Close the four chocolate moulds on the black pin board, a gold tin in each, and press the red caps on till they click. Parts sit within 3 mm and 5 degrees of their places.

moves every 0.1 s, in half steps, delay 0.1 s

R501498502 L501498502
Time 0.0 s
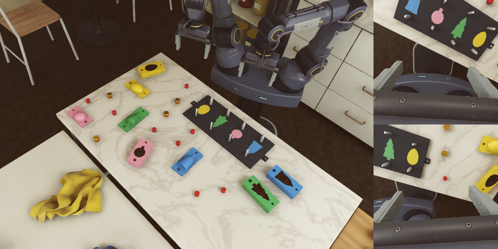C553 R517706497500600500408500539110e535649573 L577710466500600500408500539110e650647496

R501494502 L501494502
R501482502e500482500 L501482502e500482500
R504464502e500464500 L501466502e500464500
R504450502e500454500 L503450503e500452500
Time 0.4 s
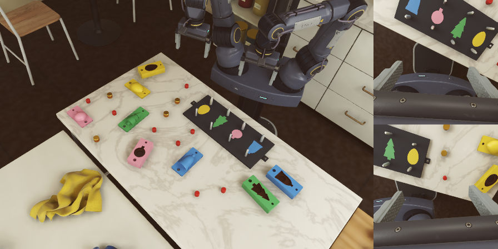C553 R516702497500600500408500539110e535645573 L577706466500600500408500539110e650644496

R503444503e500456500 L504444502e500456500
R501448502e499458498 L503448500e500458500
R501452502e499458498 L503452500e500458500
R503456500e499458498 L501458502e500458500
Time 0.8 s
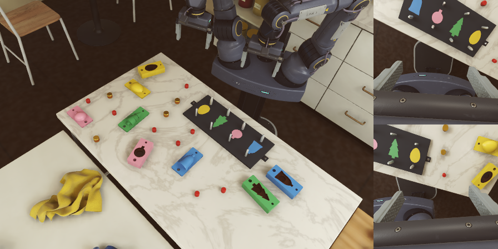C553 R517692497500600500408500539110e535636573 L577696466500600500408500539110e650635496

R501458502e500456500 L501460502e500458500
R501460502e500456500 L503460503e500458500
R501466502e500456500 L503464503e500456500
R503478500e500466500 L503478503e500466500
